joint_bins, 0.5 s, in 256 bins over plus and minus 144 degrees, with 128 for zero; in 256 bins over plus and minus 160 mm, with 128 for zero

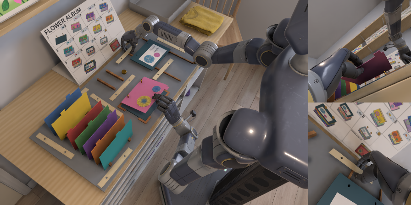R joints 8 57 -10 34 15 -53 -11, 730 -228 30, 0 0 -100, 99 11 0, 18, tips 15 29 124, 23 63 125, 6 62 125, -10 42 57, -22 42 52. L joints 24 20 -115 63 -105 -100 124, 423 -7 78, 100 -4 -2, -2 1 -100, 0, tips 15 -39 124, 23 -52 126, 5 -53 125, -10 -43 56, -22 -42 51. Torso joints 601. Base. Camera 162 547 941, 24 -51 -83, -85 -53 7

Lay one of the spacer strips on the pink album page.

128 128 128 132 127 124 129 10 128 128 128 128 128 128 128 128 128 128 128 128 128 128 128 130 127 127 130 131 130 127 45 128 135 128 128 120 128 128 121 128 128 130 132 128 129 131 128 128 128 128
